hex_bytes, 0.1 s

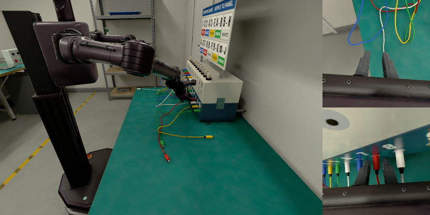R 171 390 869, 55 69 47, 1 56 -83, 24. L -82 310 1214, 55 82 -18, -32 0 -95, 23. Base. Camera 449, -1 46 89, 100 2 0

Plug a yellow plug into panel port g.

7C37F3794800800800C7F8027FD805800800800C95800800800
